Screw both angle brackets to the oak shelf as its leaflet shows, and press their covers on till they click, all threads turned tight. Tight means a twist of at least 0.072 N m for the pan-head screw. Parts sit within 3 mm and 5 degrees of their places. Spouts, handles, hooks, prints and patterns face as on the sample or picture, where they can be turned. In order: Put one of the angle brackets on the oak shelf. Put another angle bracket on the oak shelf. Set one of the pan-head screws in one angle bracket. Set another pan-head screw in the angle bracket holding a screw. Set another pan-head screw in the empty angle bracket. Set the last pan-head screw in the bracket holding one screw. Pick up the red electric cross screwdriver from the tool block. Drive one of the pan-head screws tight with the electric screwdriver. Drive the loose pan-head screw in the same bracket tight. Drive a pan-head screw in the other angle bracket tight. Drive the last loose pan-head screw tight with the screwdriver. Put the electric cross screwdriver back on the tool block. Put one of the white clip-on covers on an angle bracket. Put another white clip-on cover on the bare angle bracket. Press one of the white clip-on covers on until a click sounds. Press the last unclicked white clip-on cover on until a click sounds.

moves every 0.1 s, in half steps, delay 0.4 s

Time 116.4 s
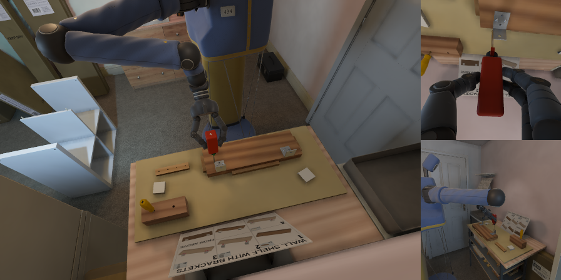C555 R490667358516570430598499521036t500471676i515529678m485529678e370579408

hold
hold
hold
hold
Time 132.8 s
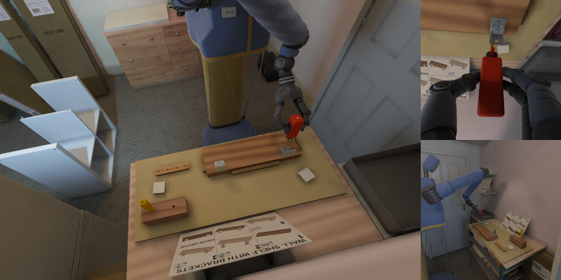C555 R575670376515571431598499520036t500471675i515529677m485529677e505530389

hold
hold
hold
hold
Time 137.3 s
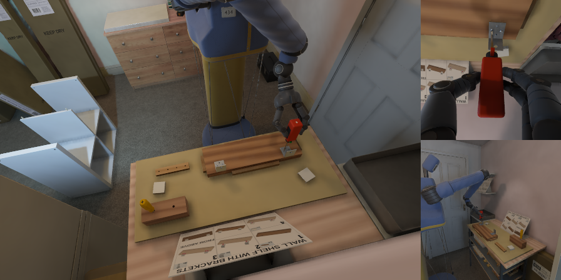C555 R575676375515571431598498520035t500472675i515529677m485530677e507536387

hold
hold
R501510502
R501506502500500500500
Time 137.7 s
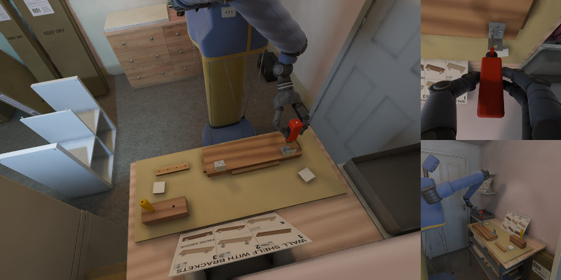C555 R576676375516570431598498521035t500471675i515529677m485530677e507536386

R501502502500498500500
R501498502502496499500
R501494504502496499500e481496496
R500492504500496500500
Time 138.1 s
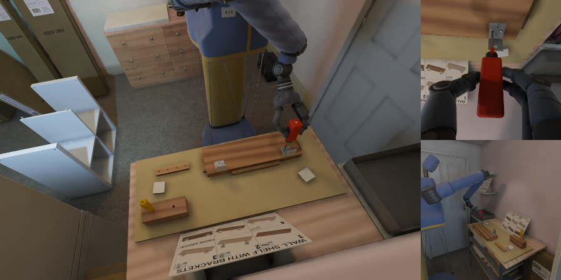C555 R576676375516570431598498521035t500471675i515529677m485529677e506536386

R501490504
R501488504
hold
hold
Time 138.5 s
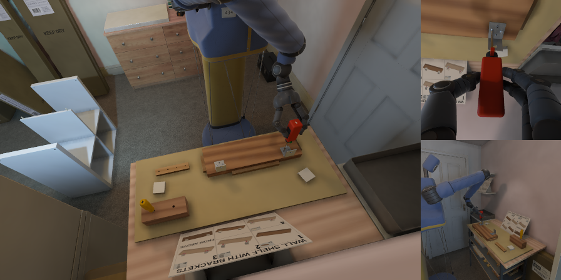C555 R576676375519571432597498524035t500471675i515529677m485530677e504534386

hold
R501494504
R501490504
R507486506500502500500
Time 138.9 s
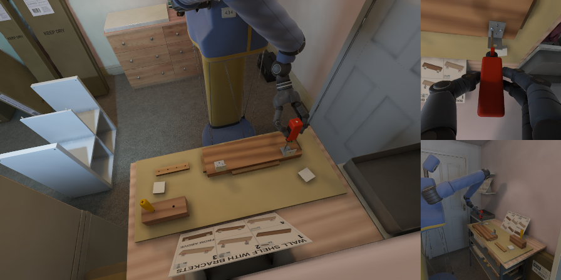C555 R575675375519571432597498524035t500471675i515529677m485530677e503534386

R514484508500504500500
R524484508500504500500
R529486508498506501500
R526490507
R523494508500504500500
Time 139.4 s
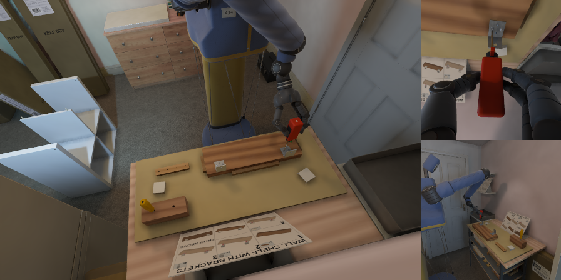C555 R576673375518571432597497524035t500471675i515529677m485530677e504532387

R513496506
R506496504500502500500
hold
hold
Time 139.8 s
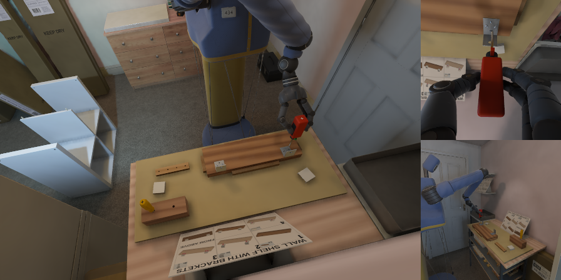C555 R581671376516571431598498520035t500471675i515529677m485530677e510532389

hold
hold
hold
hold
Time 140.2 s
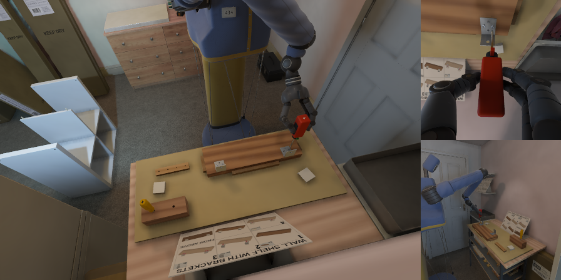C555 R582671377515571431598498519035t500471675i515529677m485530677e511532390

R503496503
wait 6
R501500504
R501502504
R501506504
R501508504e503510497
R500512504e503510497
R500512504
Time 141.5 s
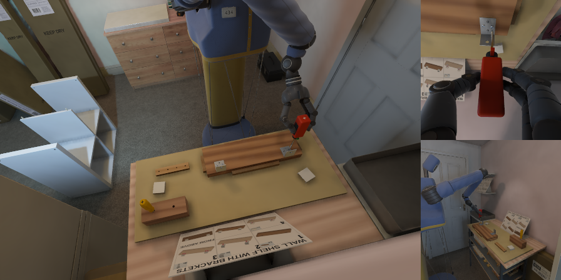C555 R583672377515571431598498519035t500471675i515529677m485530677e511533390

R500512504
R501510502
R501512504
R501514504
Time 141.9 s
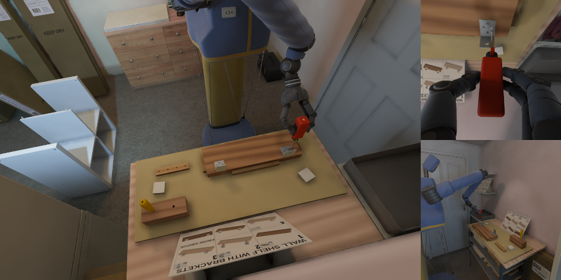C555 R582675377515571431598498519035t500471675i515529677m485530677e513534389

R501516502
hold
hold
R501516502
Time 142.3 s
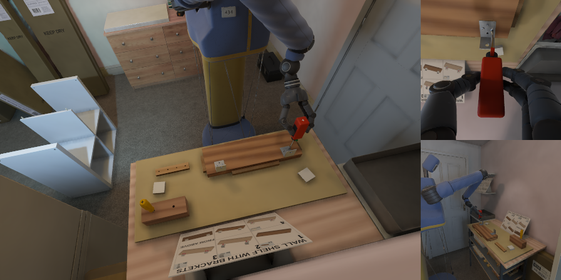C555 R582675377515570431598497519035t500472675i515529677m485530677e513535389

hold
hold
hold
hold
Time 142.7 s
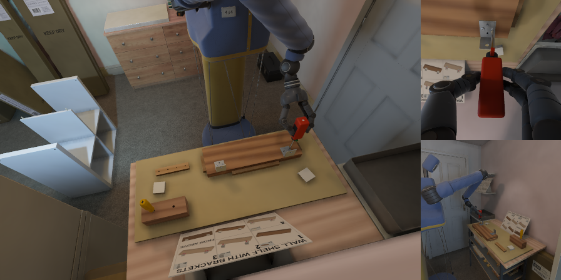C555 R582675377515570430598497519035t500472675i515529677m485530677e513535389

hold
R501516502
hold
hold
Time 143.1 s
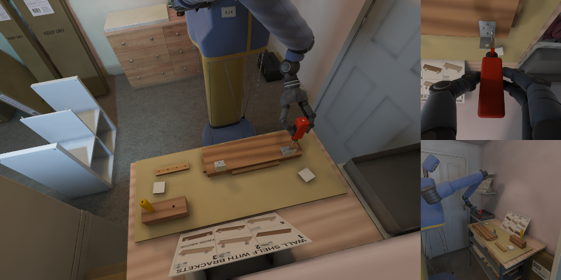C555 R582676377515570430598497519035t500472675i515529677m485530677e513535389

hold
hold
hold
hold
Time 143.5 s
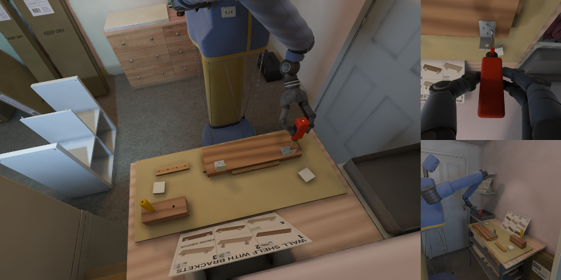C555 R583676377515570430598498519035t500472675i515529677m485530677e513536389

R500514504
hold
R501514504
hold
